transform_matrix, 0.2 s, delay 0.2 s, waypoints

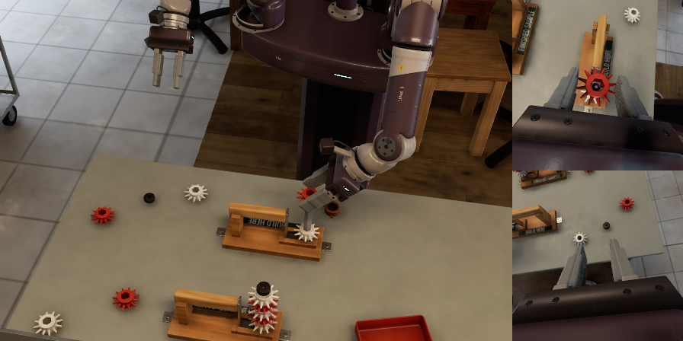R 352 -289 1104, 67 18 -72, 26 -97 0, 36. L 472 114 1024, 17 -65 -74, -97 -24 -1, 55. Base. Camera 1346 386 2001, -65 -29 -71, -42 91 1
right matrix: 0.700 0.258 0.666 0.352 0.184 -0.966 0.180 -0.289 0.690 -0.004 -0.724 1.104; gripper: 0.036
left matrix: 0.173 -0.969 0.174 0.472 -0.719 -0.245 -0.650 0.114 0.673 -0.013 -0.739 1.024; gripper: 0.055
base: 0.000 0.000 0.000

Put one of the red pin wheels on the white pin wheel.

right matrix: 0.706 0.258 0.660 0.353 0.182 -0.966 0.183 -0.289 0.684 -0.009 -0.729 1.104
left matrix: 0.186 -0.967 0.176 0.472 -0.714 -0.256 -0.652 0.114 0.675 -0.004 -0.738 1.007; gripper: 0.045
base: 0.000 -0.001 -0.001
